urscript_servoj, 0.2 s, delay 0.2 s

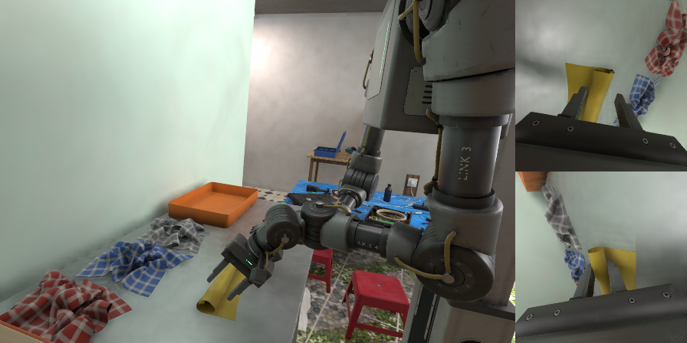R joints 3 8 -70 81 54 -32 -71, 427 -50 26, 82 6 -57, -57 -4 -82, 24. L joints -15 -7 -25 103 42 -48 -108, 404 137 51, 59 5 -81, 80 7 59, 52. Torso joints 916. Base. Camera 201 670 452, 25 -94 -21, -96 -27 8
servoj([0.0529, 0.1321, -1.2223, 1.4054, 0.9508, -0.5549, -1.2308]) # right
rq_move(200) # right
servoj([-0.2697, -0.1218, -0.4449, 1.7925, 0.7243, -0.8328, -1.8773]) # left
rq_move(135) # left
set_torso([0.916])
set_base([0.000, 0.000, 0.0000])

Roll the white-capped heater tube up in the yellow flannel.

servoj([0.0542, 0.1315, -1.2206, 1.4017, 0.9452, -0.5571, -1.2264]) # right
rq_move(206) # right
servoj([-0.0953, -0.1402, -0.4999, 1.7514, 1.1420, -1.1739, -2.1995]) # left
rq_move(119) # left
set_base([0.000, 0.000, -0.0002])
